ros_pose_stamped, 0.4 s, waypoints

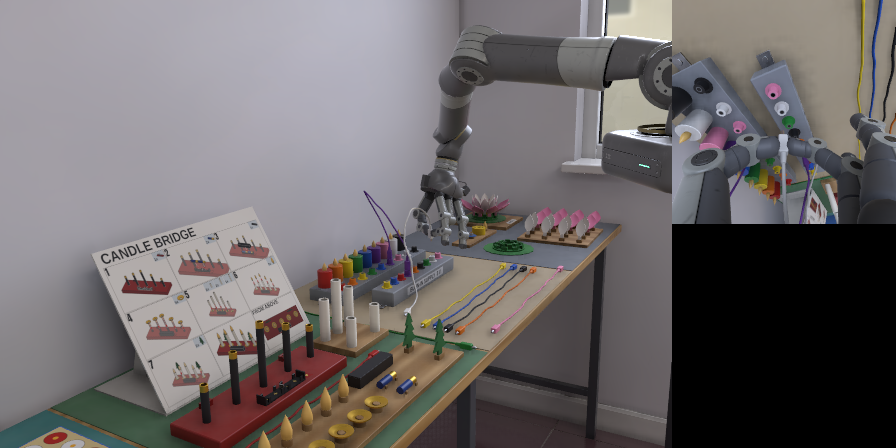R 382 -548 109, 26 19 -95, -43 90 6, 5, tips 0 -16 157, 30 94 176, 0 12 159, -30 95 176. Base. Camera 798 1182 570, -9 -97 -23, -99 10 -4
pose: {position: {x: 0.3825, y: -0.5476, z: 0.1095}, orientation: {x: -0.214, y: 0.963, z: 0.064, w: 0.149}}
gripper: {position: 0.0052}
thumb: {thumb_x: 0.0000, thumb_y: -0.0163, thumb_z: 0.1571}
index: {index_x: 0.0303, index_y: 0.0945, index_z: 0.1757}
middle: {middle_x: 0.0000, middle_y: 0.0122, middle_z: 0.1593}
ring: {ring_x: -0.0303, ring_y: 0.0946, ring_z: 0.1762}
base: {forward: 0.0000, left: 0.0000, turn_left: 0.000}

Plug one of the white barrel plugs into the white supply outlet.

pose: {position: {x: 0.3821, y: -0.5477, z: 0.0814}, orientation: {x: -0.214, y: 0.963, z: 0.061, w: 0.151}}
gripper: {position: 0.0000}
thumb: {thumb_x: 0.0000, thumb_y: 0.0016, thumb_z: 0.1461}
index: {index_x: 0.0303, index_y: 0.0951, index_z: 0.1759}
middle: {middle_x: 0.0000, middle_y: -0.0180, middle_z: 0.1379}
ring: {ring_x: -0.0303, ring_y: 0.0953, ring_z: 0.1762}
